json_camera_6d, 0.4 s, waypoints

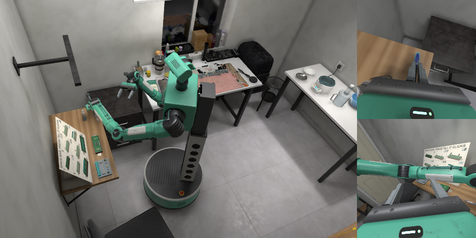R -398 -160 1886, -27 81 -52, -96 -17 24, 76. L -708 -87 2120, -41 14 90, 85 -31 43, 7. Base. Camera 2459, 11 -65 -75
{"right": {"position": [-0.398, -0.160, 1.886], "rotation": [-0.108, -0.562, -0.820, -0.956, -0.169, 0.242], "gripper": 0.076}, "left": {"position": [-0.708, -0.087, 2.120], "rotation": [-0.338, -0.941, -0.008, 0.848, -0.308, 0.431], "gripper": 0.007}, "base": [0.000, 0.000, 0.000]}

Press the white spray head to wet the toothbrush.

{"right": {"position": [-0.493, -0.153, 1.937], "rotation": [-0.159, -0.432, -0.888, -0.909, -0.287, 0.303], "gripper": 0.048}, "left": {"position": [-0.680, -0.070, 2.060], "rotation": [-0.121, -0.991, 0.053, 0.847, -0.075, 0.526], "gripper": 0.000}, "base": [0.000, 0.000, 0.000]}
